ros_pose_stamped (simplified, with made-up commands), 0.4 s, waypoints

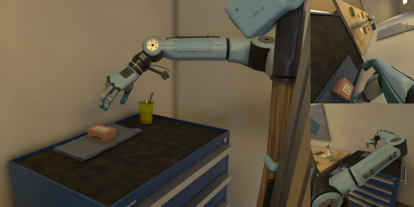R 687 514 159, 29 40 -87, -74 67 6, 82, tips 15 -2 124, 24 95 125, 7 95 125, -10 40 66, -21 39 60. Camera -412 508 449, 96 -12 -26, -13 -99 -1
pose: {position: {x: 0.6874, y: 0.5140, z: 0.1592}, orientation: {x: -0.387, y: 0.887, z: 0.128, w: 0.219}}
gripper: {position: 0.0822}
thumb: {thumb_x: 0.0147, thumb_y: -0.0020, thumb_z: 0.1244}
index: {index_x: 0.0240, index_y: 0.0949, index_z: 0.1254}
middle: {middle_x: 0.0065, middle_y: 0.0954, middle_z: 0.1253}
ring: {ring_x: -0.0095, ring_y: 0.0404, ring_z: 0.0663}
little: {little_x: -0.0211, little_y: 0.0390, little_z: 0.0599}

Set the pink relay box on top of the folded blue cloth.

finished: true
